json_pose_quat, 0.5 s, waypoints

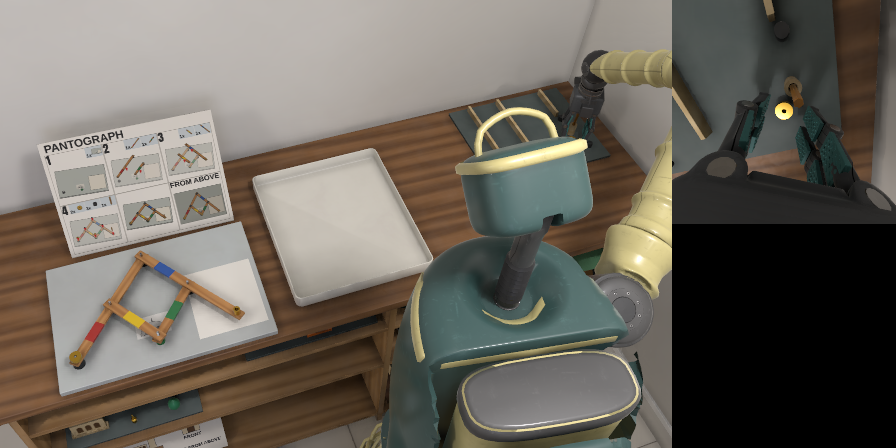R 827 -558 58, 1 0 -100, -38 -92 0, 46. Base. Camera -537 399 1497, 62 -12 -78, -18 -98 1
{"arm": {"position": [0.827, -0.558, 0.058], "rotation": [0.001, -0.981, 0.194, -0.003], "gripper": 0.046}, "base": [0.000, 0.000, 0.000]}

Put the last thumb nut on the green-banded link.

{"arm": {"position": [0.828, -0.558, 0.032]}}
